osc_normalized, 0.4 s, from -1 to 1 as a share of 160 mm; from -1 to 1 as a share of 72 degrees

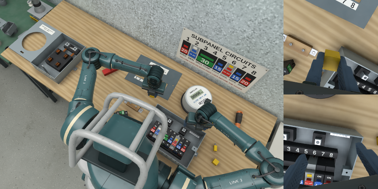R 376 -170 959, 0 0 -100, 38 -93 0, 87. L 407 98 960, 0 1 -100, 27 -96 -1, 24. Base. Camera -25 -105 1977, 36 22 -91, 55 -83 1

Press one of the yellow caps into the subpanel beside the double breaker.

[0.000, 0.000, 0.000, 0.000, 0.000, 0.000, -0.59, 0.000, 0.000, 0.000, 0.000, 0.000, 0.000, 0.99, -0.083, -0.054, -0.056]
